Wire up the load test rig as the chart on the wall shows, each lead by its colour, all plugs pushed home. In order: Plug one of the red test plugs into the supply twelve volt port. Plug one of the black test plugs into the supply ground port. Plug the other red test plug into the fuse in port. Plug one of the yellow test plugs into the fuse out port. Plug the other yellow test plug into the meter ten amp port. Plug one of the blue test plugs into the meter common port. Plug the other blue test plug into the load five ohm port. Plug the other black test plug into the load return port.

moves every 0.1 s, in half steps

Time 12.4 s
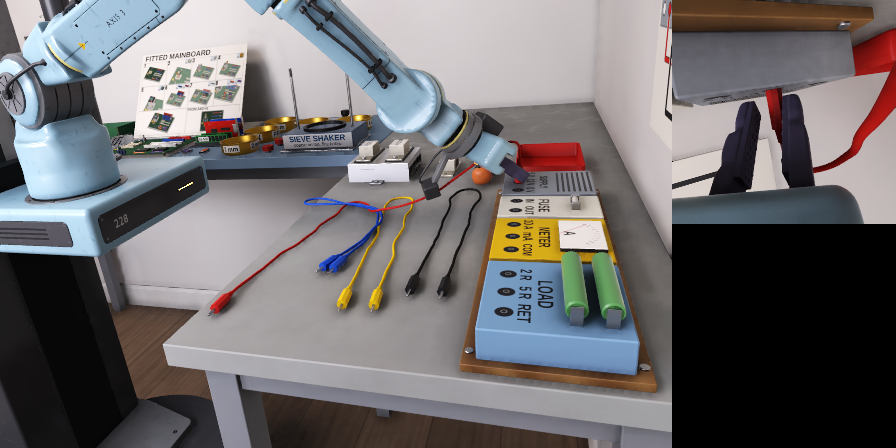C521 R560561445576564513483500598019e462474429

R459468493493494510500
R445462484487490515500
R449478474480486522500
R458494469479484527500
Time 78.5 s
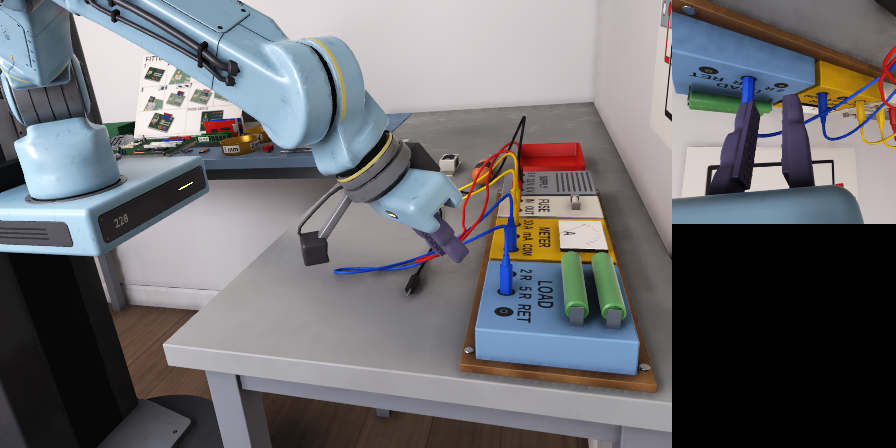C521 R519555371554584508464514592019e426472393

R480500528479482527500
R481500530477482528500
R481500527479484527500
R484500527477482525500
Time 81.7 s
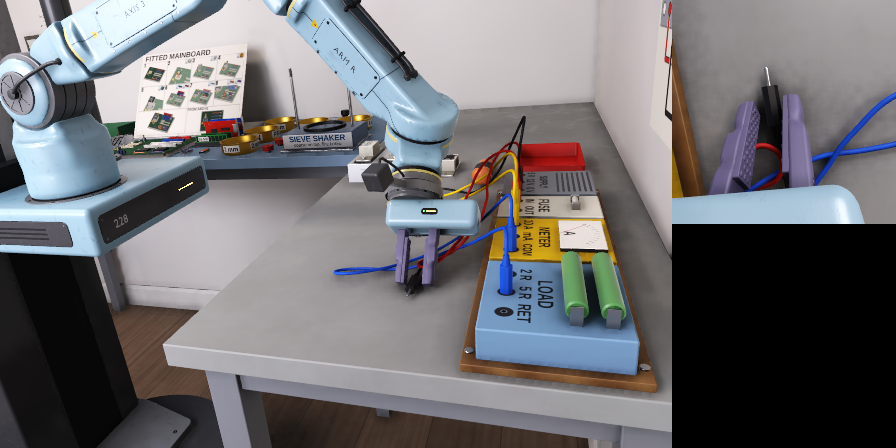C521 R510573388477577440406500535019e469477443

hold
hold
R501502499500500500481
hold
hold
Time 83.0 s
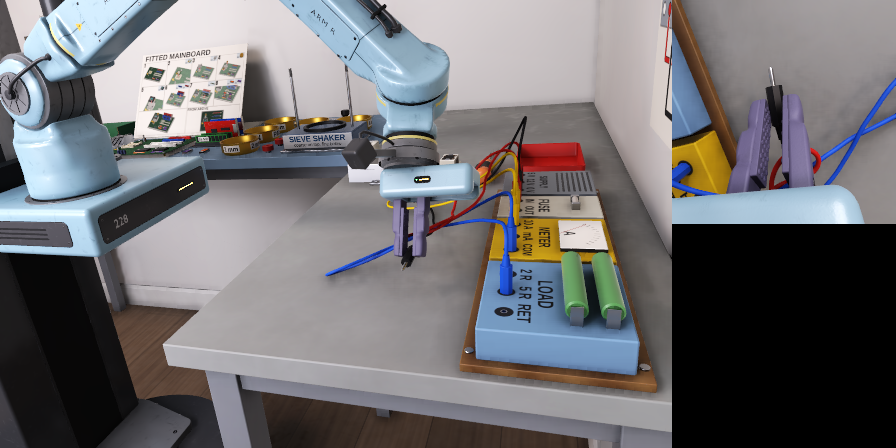C521 R511563387485587453412510546010e462467437

R506478477521516473500
R503486475523516475500
R504490473523516475500
R506490472521516473500
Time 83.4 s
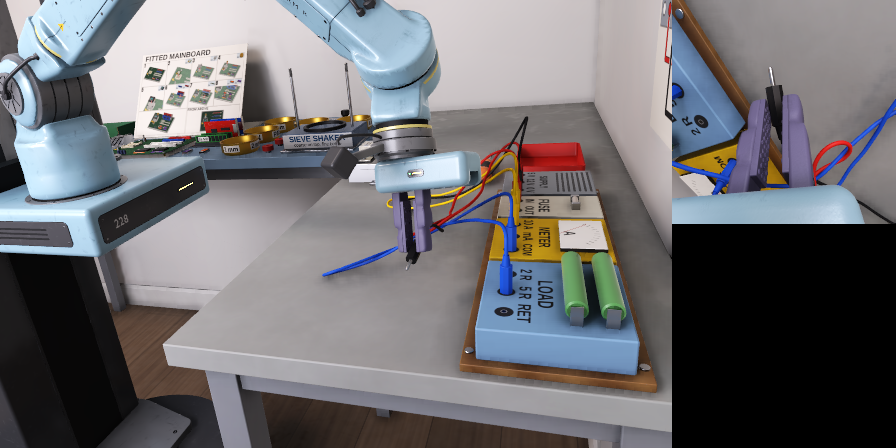C521 R512560381498595470421517559010e454463425

R504490470521516473500
R506492469521518473500
R506492469521518473500
R506492472523516475500
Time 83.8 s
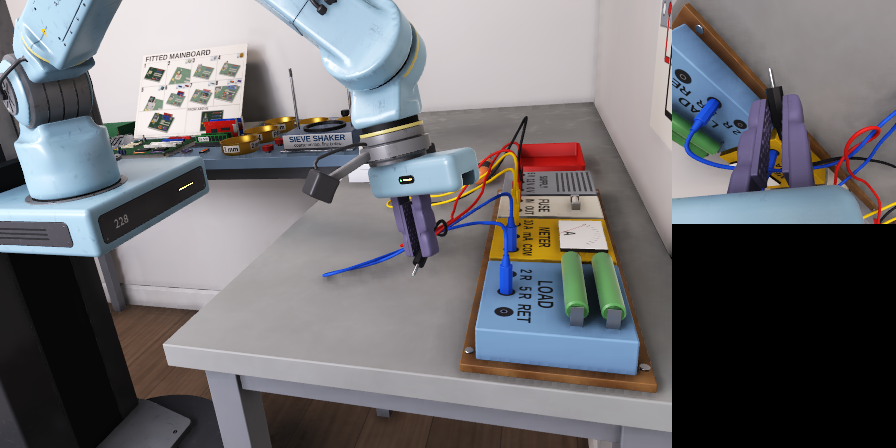C521 R513558375514598484433521571010e445464414

R506490472521516473500
R506490469521516473500
R506488469521516473500
R506490469523516475500
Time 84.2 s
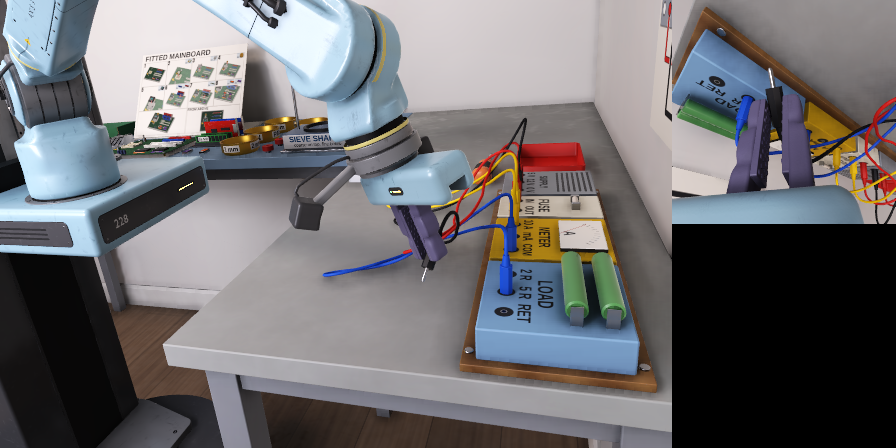C521 R515555368533595497447521582010e436467403

R504490470521516473500
R506488469521516473500
R506488469521516473500
R507488470521516473500
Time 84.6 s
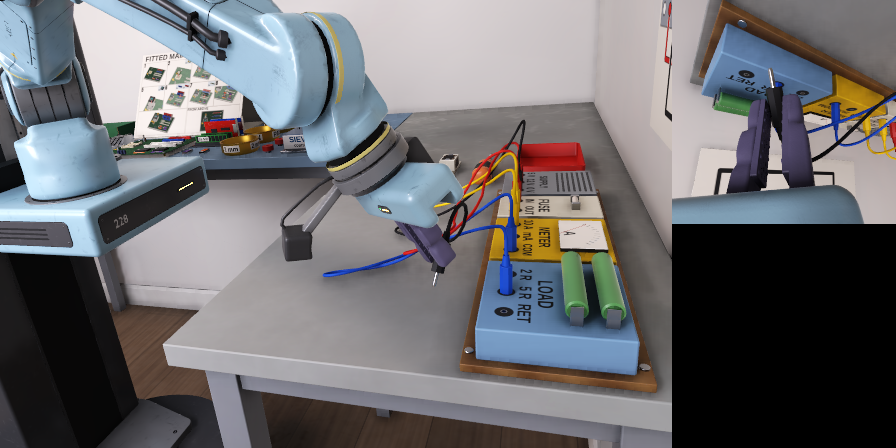C521 R516553361551586507461516591010e426473393

R507488470521516473500
R510492470523516475500
R516498473523516475500
R526508483520516475500
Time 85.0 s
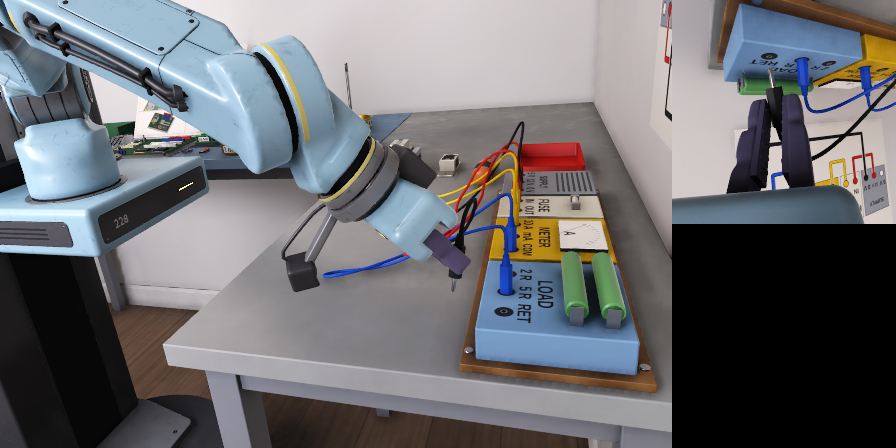C521 R519551355567573513475506597010e419482386

R538520493519516476500
R537522500514512483500
R518514502506506492500
hold
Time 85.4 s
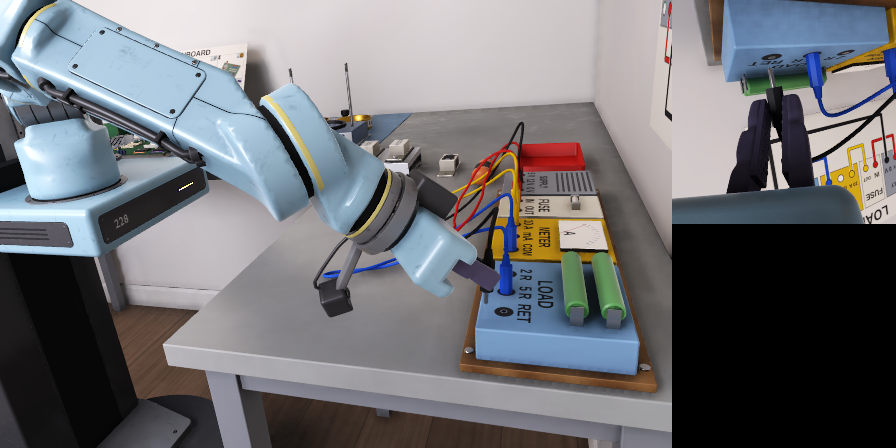C521 R525555355575564513482500598010e419492383

R500500500500500500500
hold
R500500500
hold
R507502501
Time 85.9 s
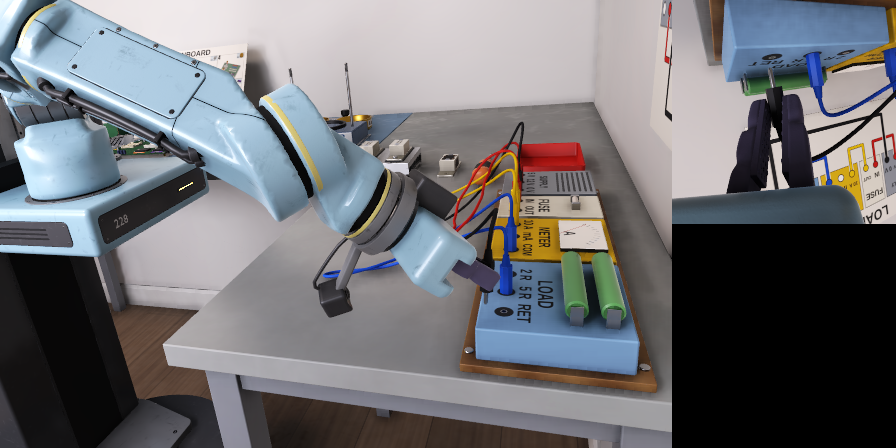C521 R525555355575564514482500598010e419492383

R521506504
R524510507
R511512503
R501512501
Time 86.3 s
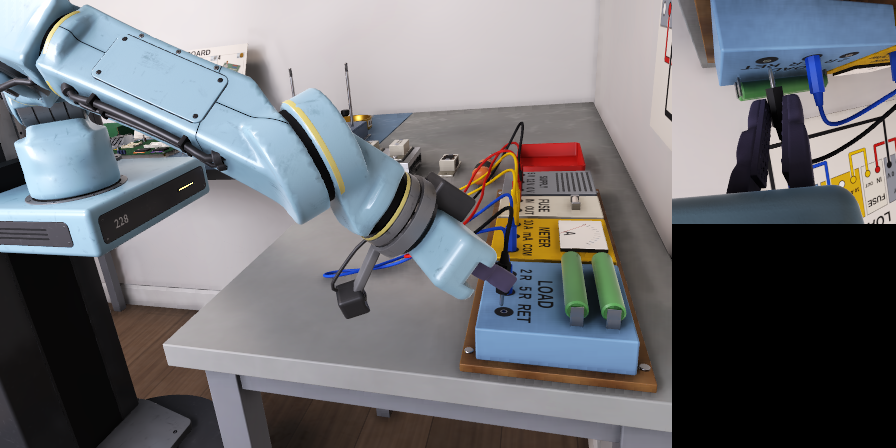C521 R529556356575564514482500598010e423494384

R500514500
R500510500
R500508500
hold
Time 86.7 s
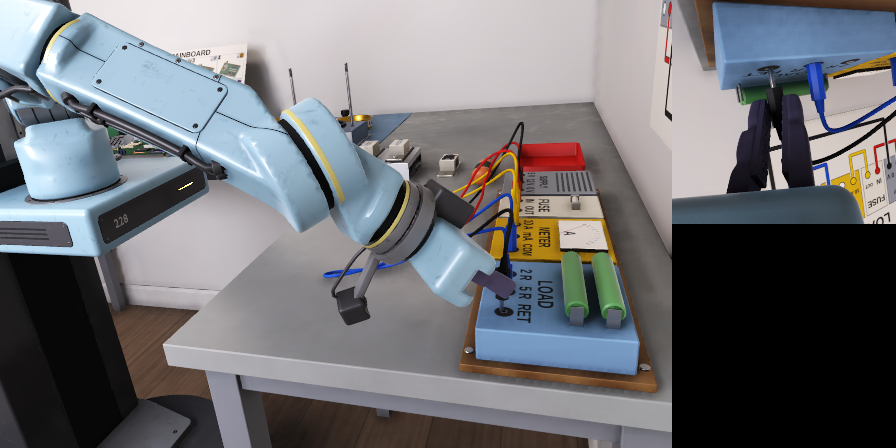C521 R529557356576564514482500598010e423495384

hold
R500500500
R500492500
R500490500
hold
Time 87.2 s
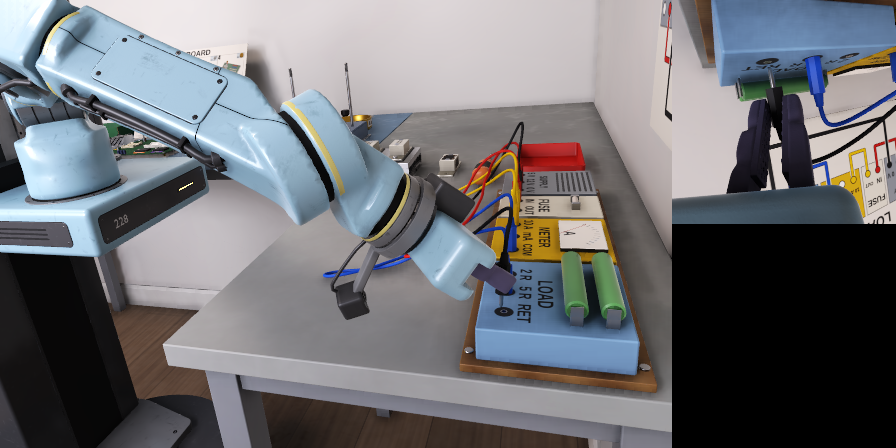C521 R529556356575564514482500598010e423494384

hold
hold
R503498500
R506498500
R506502500
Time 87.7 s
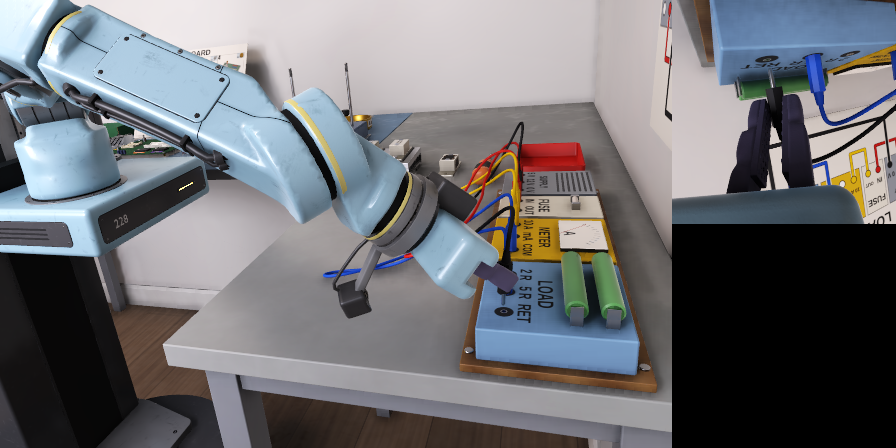C521 R529556356575564514482500598010e423494385

R501508499
R500510500
R500510500
R497506500
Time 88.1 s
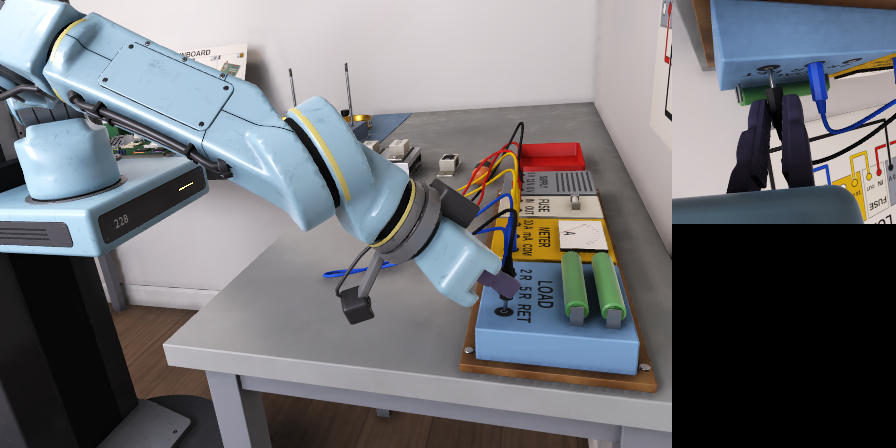C521 R530558356575564514482500598010e424496384

hold
R497504500
R497504500
hold
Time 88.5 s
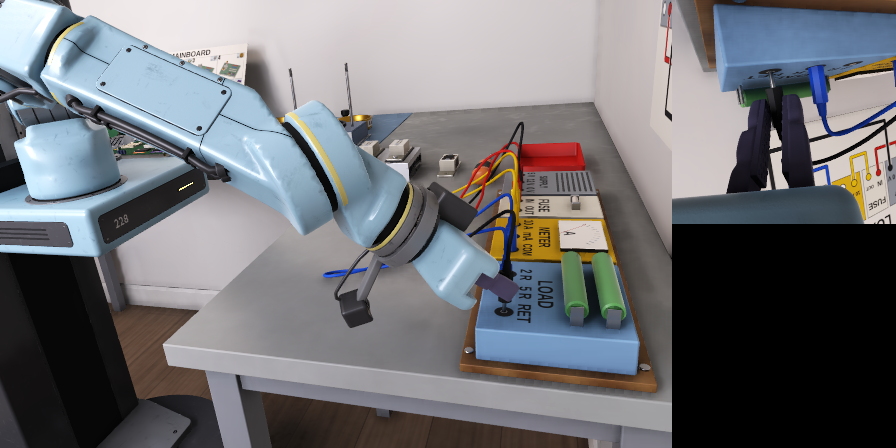C521 R529558356576564513482500598010e423496384

hold
hold
R497514500
R497524500
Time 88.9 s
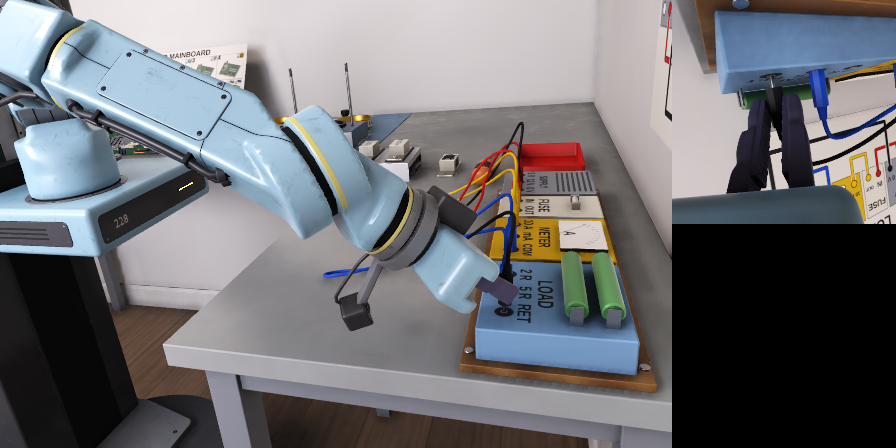C521 R529559356576564513482500598010e423497384

R497530500
R499536501
R500532500
R499522501
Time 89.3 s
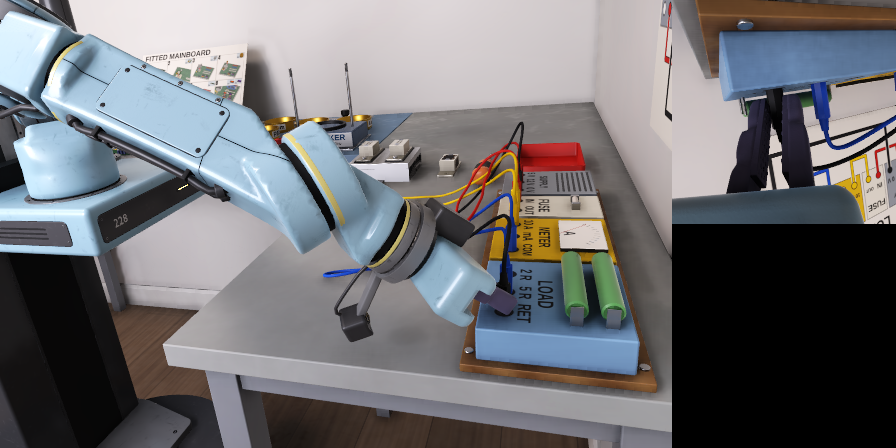C521 R529561356577563513482500598010e423499383

R501514501
R501504501
R501502501
hold
